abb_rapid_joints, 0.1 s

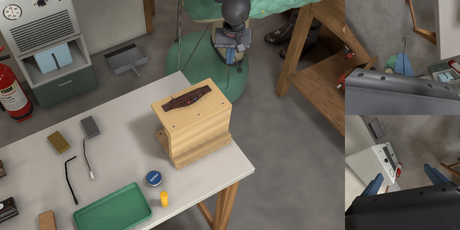R joints 118 21 -82 78 -67 111 -116, 767 3 1139, 0 0 -100, 0 100 0, 110. L joints 61 137 -49 127 118 -92 -117, 256 687 943, 0 0 -100, 90 -43 0, 0. Torso joints 361. Camera 726 1457 1867, -18 -55 -81, -93 36 -3
T_ROB_R: MoveAbsJ [117.7,20.6,-82.4,78.2,-66.8,111.2,-116.3], vmax, fine, tool0;
T_ROB_R: g_MoveTo 110.0;
T_ROB_L: MoveAbsJ [60.7,137.0,-49.0,126.7,118.4,-92.1,-117.3], vmax, fine, tool0;
T_ROB_L: g_MoveTo 0.4;
Set_torso [360.9];

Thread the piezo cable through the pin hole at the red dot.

T_ROB_R: MoveAbsJ [117.7,20.7,-82.4,78.3,-66.8,111.2,-116.3], vmax, fine, tool0;
T_ROB_L: MoveAbsJ [58.1,135.7,-42.0,121.2,121.2,-97.2,-117.9], vmax, fine, tool0;
T_ROB_L: g_MoveTo 0.0;
